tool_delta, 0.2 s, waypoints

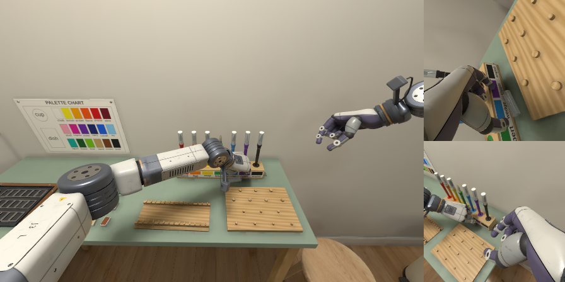R 340 295 442, -57 79 -25, -29 8 95, 13, tips 15 27 125, 15 67 126, 6 43 74, -10 40 66, -21 39 59. L 99 505 533, -7 88 47, -99 1 -16, 41, tips 15 -8 124, 15 -85 126, 7 -43 74, -10 -40 66, -21 -39 60. Base. Camera 557, 0 55 84, 100 0 0

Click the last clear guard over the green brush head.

R500500500500500500501t500500500i500500500m500500500r500500500l500500500 L500500506503497506501t500501500i500499501m500500500r500500500l500500500 B500500500
